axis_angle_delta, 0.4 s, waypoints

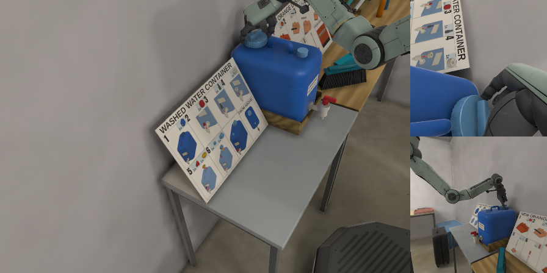R 771 -8 297, 30 -14 -94, 43 91 1, 52, tips 19 9 149, 19 106 150, 8 54 76, -13 52 67. Camera -21 787 935, 59 -38 -71, -62 -77 -10

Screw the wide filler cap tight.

position: 0.0 0.0 0.0; rotation: 0.06 0.13 -0.99 12.9; gripper: 3.6; thumb: 0.1 1.6 -0.1; index: 0.1 -1.8 0.0; middle: 0.0 -0.1 0.1; ring: 0.0 0.0 0.0
